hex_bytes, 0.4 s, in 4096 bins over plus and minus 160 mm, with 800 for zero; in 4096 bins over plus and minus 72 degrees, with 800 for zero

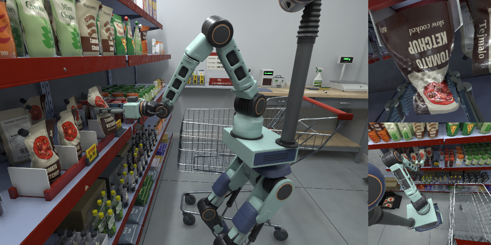R -352 235 883, -98 6 21, -20 3 -98, 56. Base. Camera 1317, 1 32 95, 100 -2 0

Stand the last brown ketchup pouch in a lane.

8C98B1ACC80D6AA8259D0800800800
